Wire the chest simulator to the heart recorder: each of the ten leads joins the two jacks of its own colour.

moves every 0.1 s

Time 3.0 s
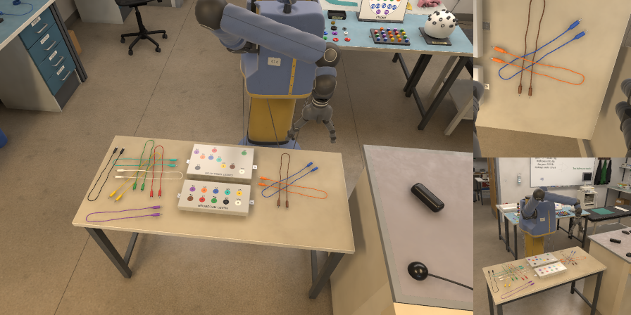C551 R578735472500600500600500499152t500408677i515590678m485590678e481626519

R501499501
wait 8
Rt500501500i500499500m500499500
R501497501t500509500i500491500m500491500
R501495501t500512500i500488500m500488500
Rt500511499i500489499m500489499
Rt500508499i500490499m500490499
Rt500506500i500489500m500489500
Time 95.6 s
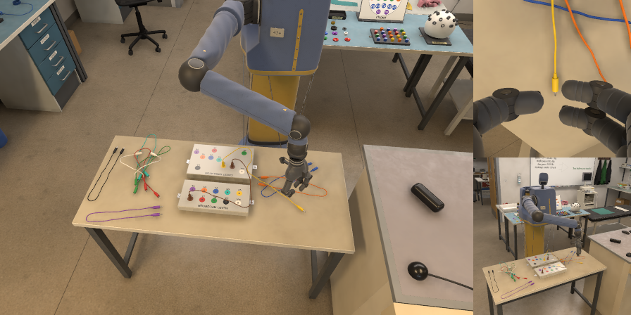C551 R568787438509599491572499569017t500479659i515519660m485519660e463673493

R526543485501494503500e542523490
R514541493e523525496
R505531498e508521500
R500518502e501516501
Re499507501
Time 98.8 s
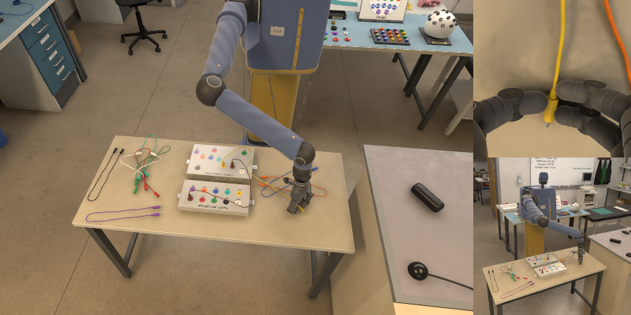C551 R573813434509599492569500573007t500484658i515513659m485513660e478689490

R501496501
R501491501e500494499
R501486501
R501479501t500503499m500497499
R501477501i500498499
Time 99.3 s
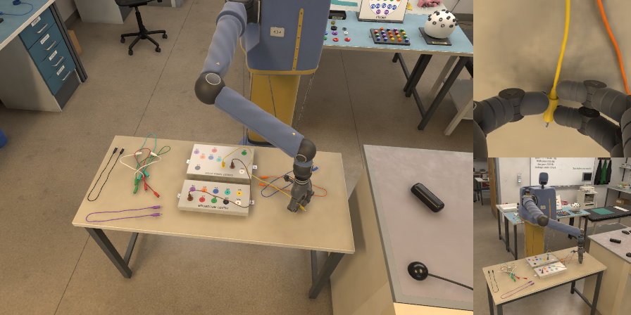C551 R573810434509599492568500573005t500485658i515513659m485512659e477685490

R501484501t500504499
R500494501500500500500t500504498i500497499m500496498
Rt500505498i500496499m500495498
hold
Rt500506497m500494498
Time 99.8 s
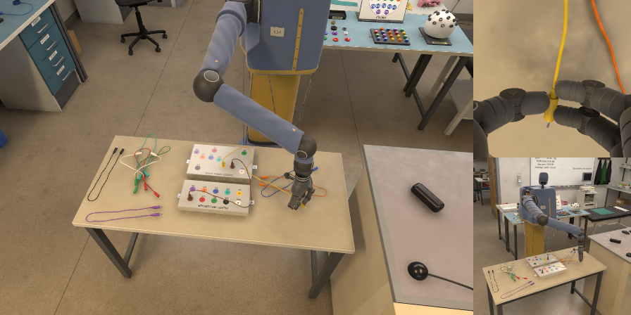C551 R573805434509599492569500573004t500486658i515511659m485512660e476683490

Ri500496498m500493497
Rt500507496i500495498
Rt500508496m500492497
hold
Rt500509495i500494497m500492496
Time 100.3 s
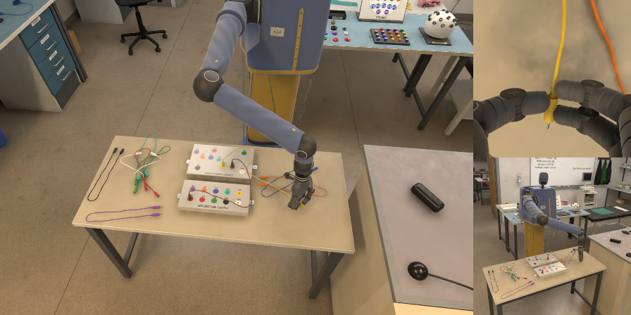C551 R573805434509599492569500573003t500486659i515511660m485512661e476683490

hold
Rt500510494m500491495
R500489502
R499473502t500511493i500493496m500490494
R491458503500501500500
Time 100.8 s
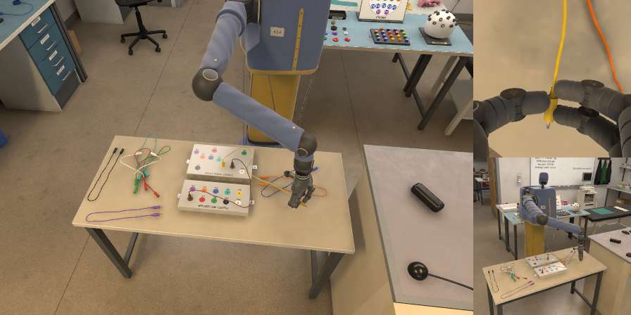C551 R573800435509599491569500573003t500486659i515511660m485512661e474681490

R477450506500502499500e471471506
R467452507500508495500t500512492i500492495m500489494
R466462507501519488500e438486520
R467474508502527483500t500513492i500491495m500488493
R469479507504532480500t500513491
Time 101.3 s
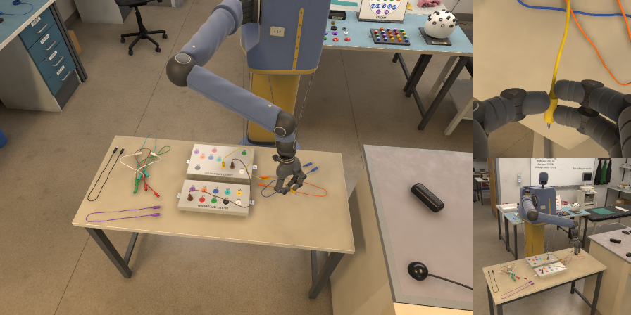C551 R560780437518598489581492559002t500486659i515511659m485512661e448671498

R470484507506534477500i500491495m500487493
R470489507508535475500t500514491
R468492507511536473500t500514490i500490494m500487492e432538552
R468496507514536472500e437538556
R468499507516534471500e443537558
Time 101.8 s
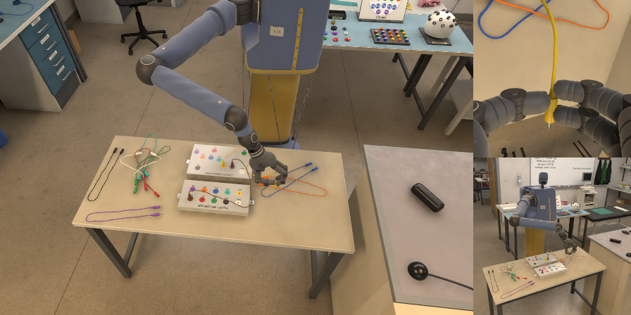C551 R542773441551584480584446491002t500487659i515510659m485512660e412688522

R468501507518532469500t500516490i500489494m500485492
R467502507520530468500
R468502507523527468500t500516489i500489493m500485491
R468503507525525468500
R469503507526522468500t500517488i500488493m500484491e476527549
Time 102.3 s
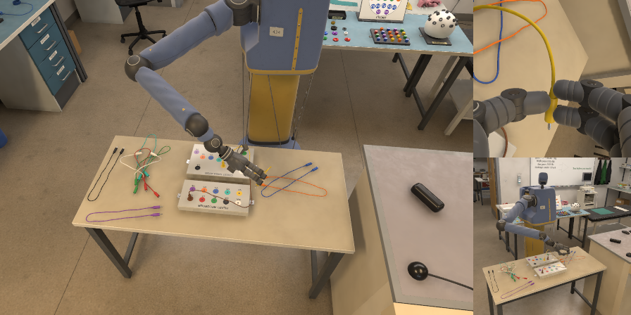C551 R526773444578557473527431433002t500487659i515510660m485512661e391705551

R469503508527520467500e481525545
R469504507528517467500t500518487i500487492m500483490
R470506507529514468500
R471516506526510471500
R472529507523507474500t500519486i500486491m500482489
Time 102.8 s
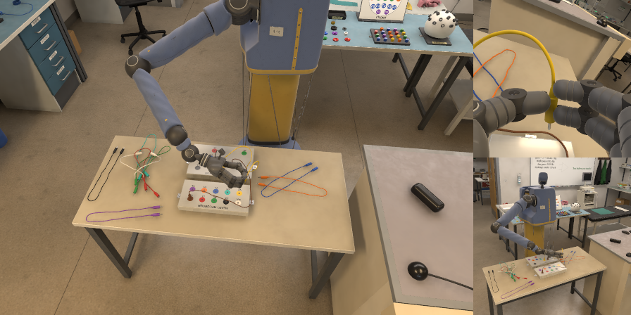C551 R510775446592525470476474406002t500487659i515510660m485512661e385718570

R479538506517505482500
R490538504508502491500e509525504
R499527501t500520485i500485490m500481488e508515497
R502512500
hold
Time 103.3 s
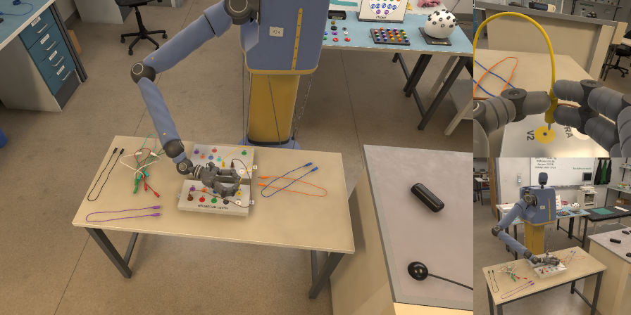C551 R504790447594514469470493405002t500487659i515510660m485512660e387728573

R501499502t500521484m500480488
hold
Rt500522483i500484489m500479487
hold
hold
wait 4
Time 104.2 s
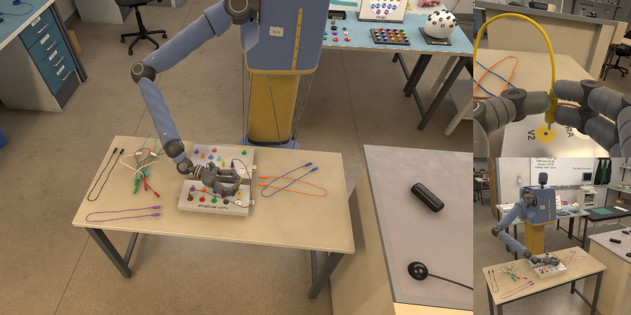C551 R504790448594514469470493405002t500487659i515510660m485512660e387728573

R503504500503501499500
R506509500505501498500
R506508500504501499500
R505504499
R504502499t500524482i500482488m500478487
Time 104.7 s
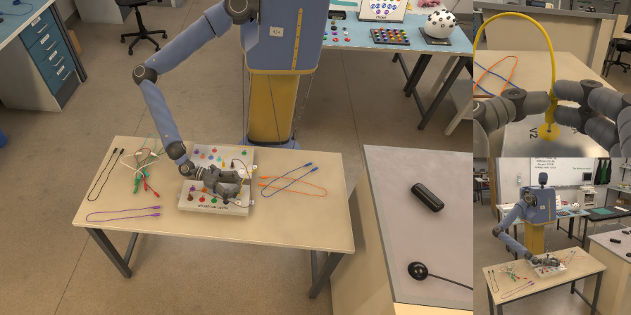C551 R506794447594514469469498405002t500487659i515510660m485512660e389731573

R504503500
R502504501
R500504501
hold
hold
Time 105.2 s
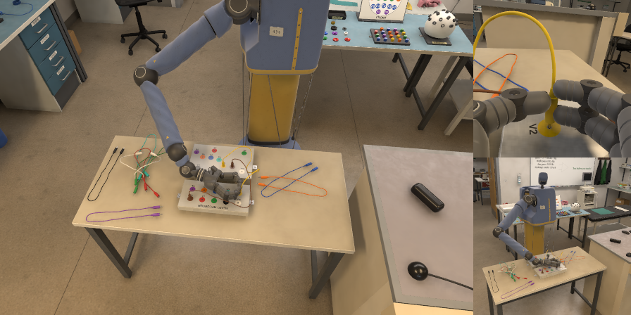C551 R507796447594514469468498405002t500487659i515510660m485512661e390732572

hold
hold
R499500502
R497501502
R495502503
R495503503
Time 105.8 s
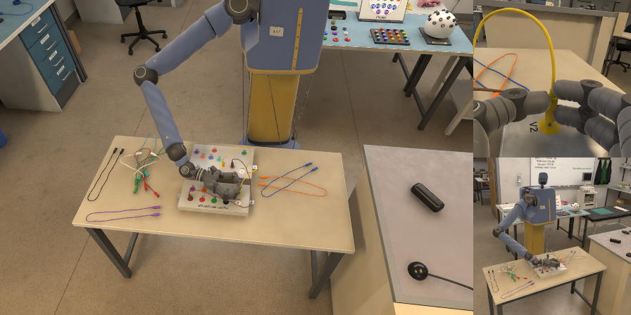C551 R506796447594514469468498405002t500487659i515510660m485512661e390732573

R496503502
R497505502t500525481i500481488m500477485
R498507502
R498508502
hold
